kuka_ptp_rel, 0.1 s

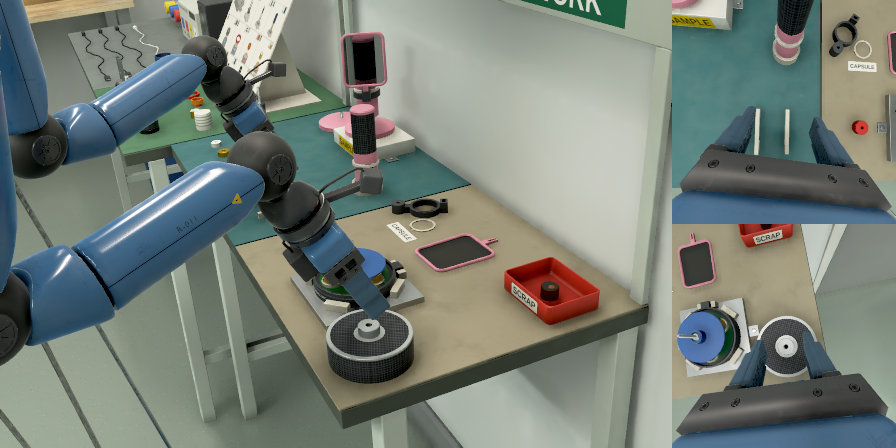R joints -19 -17 119 -10 -75 -159, 420 -136 96, 48 -1 -88, -2 -100 0, 52. L joints 26 -6 109 16 -79 146, 475 337 95, 48 -7 -87, -14 -99 0, 76. Torso joints 755. Base. Camera 118 -891 616, 30 84 -46, 92 -38 -8

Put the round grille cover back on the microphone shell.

R: PTP_REL {A1 0.11, A2 -0.05, A3 -0.44, A4 0.08, A5 0.51, A6 -0.02}
